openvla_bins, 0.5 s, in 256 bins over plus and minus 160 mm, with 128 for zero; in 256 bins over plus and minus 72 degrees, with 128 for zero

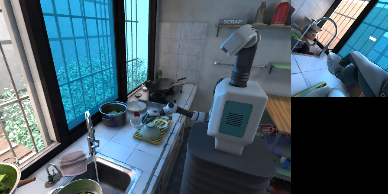R -8 200 1207, -65 75 15, -72 -54 -44, 0, tips 15 40 124, 24 53 126, 6 54 125, -10 42 56, -22 42 51. Base. Camera 819, 2 -91 -41

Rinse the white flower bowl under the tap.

128 128 128 128 128 128 0 128 128 128 128 128 128 128 128 128 128 128 128 128 128 128 123 173 128
